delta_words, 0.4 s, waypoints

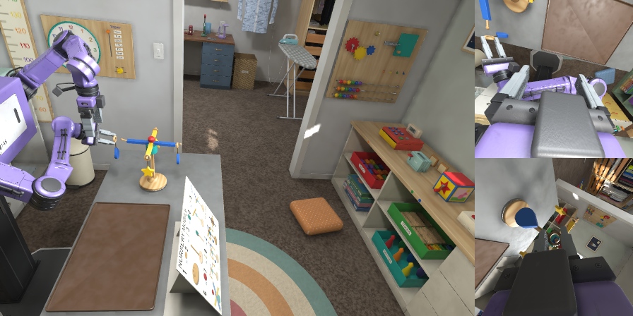R -492 735 1142, 64 51 57, -5 -71 70, 28. L -447 539 909, 0 100 0, 13 0 -99, 94. Base. Camera 992, 7 56 83, 99 -12 0

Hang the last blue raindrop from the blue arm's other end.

R right 6 up 2 away 2 close 27 L right 0 tipaway 0 B500500501
